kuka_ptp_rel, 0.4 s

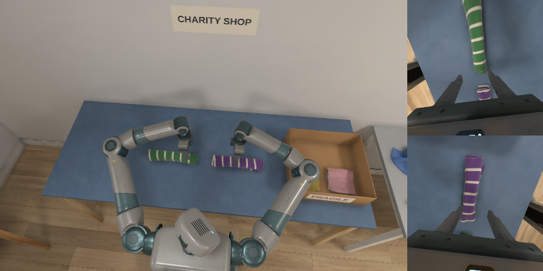R joints 100 37 -83 104 102 -97 -22, 583 -163 984, 0 7 -100, -100 0 0, 76. L joints 101 30 -85 102 103 -95 -17, 583 102 983, 0 -7 -100, 100 0 0, 78. Torso joints 593. Base. Camera -88 -81 2245, 53 7 -85, 11 -99 -2

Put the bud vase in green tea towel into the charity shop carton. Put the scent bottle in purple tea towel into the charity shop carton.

R: PTP_REL {A1 -1.16, A2 0.02, A3 -1.17, A4 -1.63, A5 -2.35, A6 -0.11, A7 -2.32}
R: GRIP(86.1)
L: PTP_REL {A1 -1.51, A2 4.94, A3 -0.69, A4 0.14, A5 -2.49, A6 -1.04, A7 -5.22}
L: GRIP(89.0)
